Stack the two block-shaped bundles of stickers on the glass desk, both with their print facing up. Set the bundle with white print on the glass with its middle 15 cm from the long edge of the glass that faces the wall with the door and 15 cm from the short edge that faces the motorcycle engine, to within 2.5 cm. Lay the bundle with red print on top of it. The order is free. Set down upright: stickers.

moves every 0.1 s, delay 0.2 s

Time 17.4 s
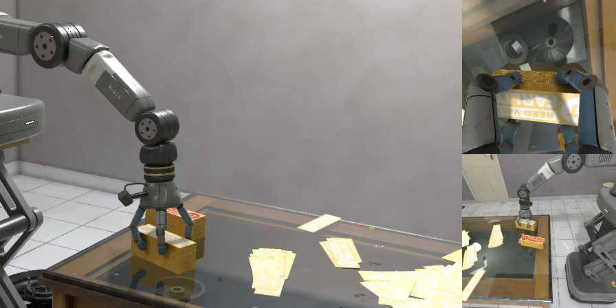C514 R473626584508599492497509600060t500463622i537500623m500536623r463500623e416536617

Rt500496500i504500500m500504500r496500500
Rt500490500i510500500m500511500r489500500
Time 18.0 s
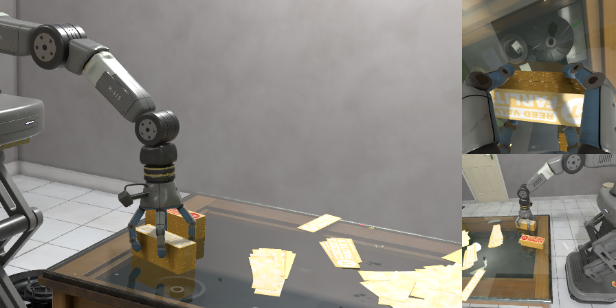C514 R473627584508599492497509600096t500444623i554500623m500554624r446500623e416537617

R499478500t500498500i503500500m500502500r498500500
R499467502t500499500i500500501
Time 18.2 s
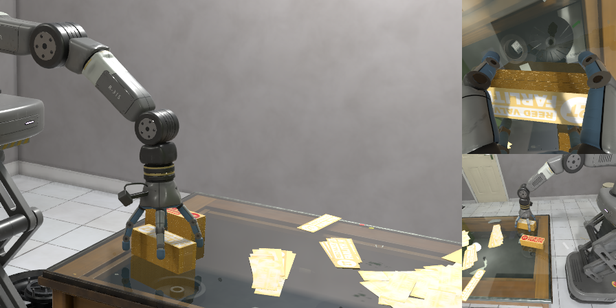C514 R473626584508599492497509600126t500428623i572500622m500573623r428500623e416536617

R499464508
R500470518500499500500
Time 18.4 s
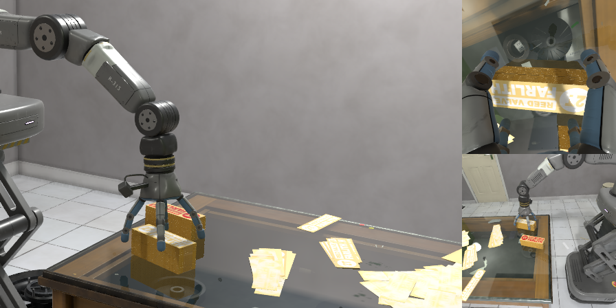C514 R473620584508599491497509600126t500428623i573500622m500573623r427500623e416532617

R501481530500498500500
R501492541500497500500
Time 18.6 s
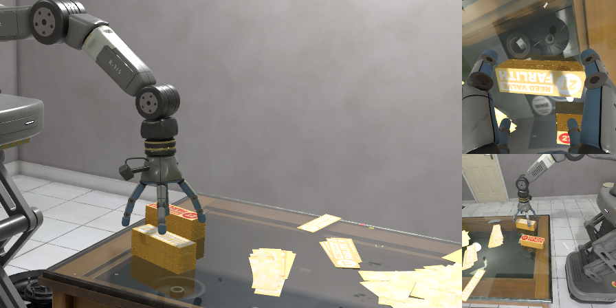C514 R473613586508599491497509600126t500427623i573500623m500573623r427500623e415524618

R501500548500497500500
R502503551500498500500
